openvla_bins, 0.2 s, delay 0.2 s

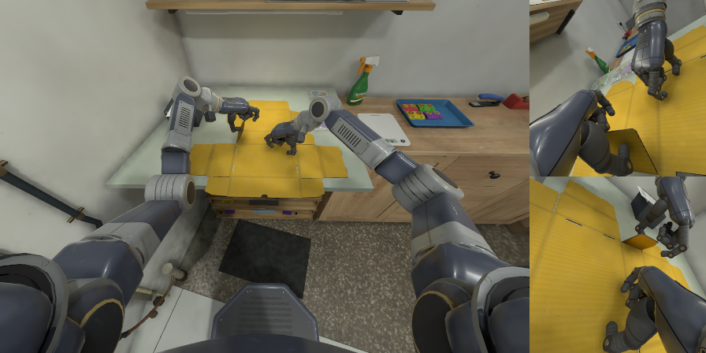R 57 -96 702, -1 60 80, -87 -39 28, 34, tips 16 13 109, 15 81 111, 6 44 75, -10 40 66, -21 39 60. L -66 -193 711, 28 47 83, -87 50 1, 33, tips 17 -14 109, 15 -81 110, 6 -43 74, -10 -40 66, -21 -39 60. Base. Camera 506, 0 -60 -80

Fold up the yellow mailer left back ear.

128 128 128 128 128 128 98 128 128 128 128 128 128 128 128 128 128 128 128 128 128 128 131 134 137 132 129 121 87 127 128 128 128 128 128 128 128 128 128 128 128 128 128 128 128 128 128
